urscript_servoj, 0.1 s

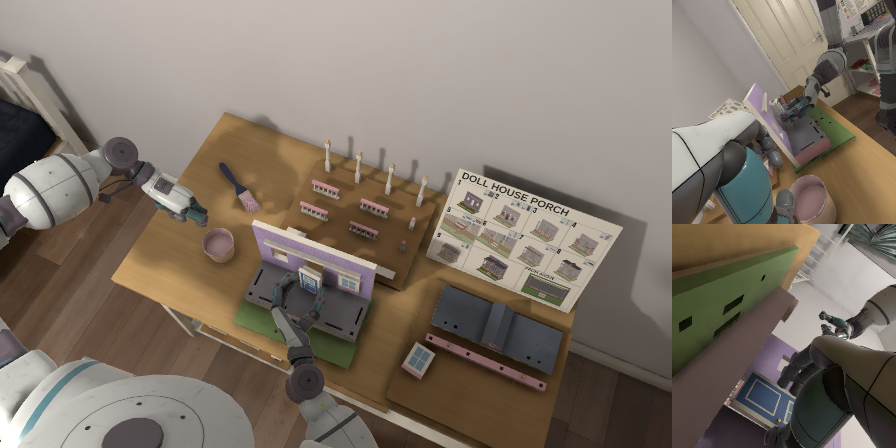R joints 4 27 -46 122 -62 -25 -16, 507 18 128, 99 -15 1, 15 99 0, 55, tips 23 20 153, 34 96 155, 9 95 155. L joints 73 71 -81 92 135 -66 -92, 564 362 174, -1 -26 -97, 5 96 -26, 19, tips 24 -30 133, 26 -86 135, 9 -54 93. Torso joints 554. Base. Camera 79 -209 1441, 42 15 -89, 32 -95 0
servoj([0.0664, 0.4733, -0.8004, 2.1264, -1.0795, -0.4317, -0.2851]) # right
rq_move(137) # right
set_thumb([0.023, 0.020, 0.153]) # right
set_index([0.034, 0.096, 0.155]) # right
set_middle([0.009, 0.095, 0.155]) # right
servoj([1.2806, 1.2398, -1.4083, 1.6096, 2.3640, -1.1452, -1.5996]) # left
rq_move(214) # left
set_thumb([0.024, -0.030, 0.133]) # left
set_index([0.026, -0.086, 0.135]) # left
set_middle([0.009, -0.054, 0.093]) # left
set_torso([0.554])
set_base([0.000, 0.000, 0.0000])

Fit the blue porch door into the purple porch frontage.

servoj([0.0805, 0.4649, -0.8002, 2.1028, -1.0681, -0.4166, -0.2858]) # right
rq_move(168) # right
set_thumb([0.023, 0.033, 0.152]) # right
set_index([0.033, 0.089, 0.154]) # right
set_middle([0.009, 0.089, 0.153]) # right
servoj([1.2784, 1.2389, -1.4096, 1.6089, 2.3646, -1.1447, -1.6005]) # left
rq_move(213) # left
set_index([0.025, -0.086, 0.135]) # left
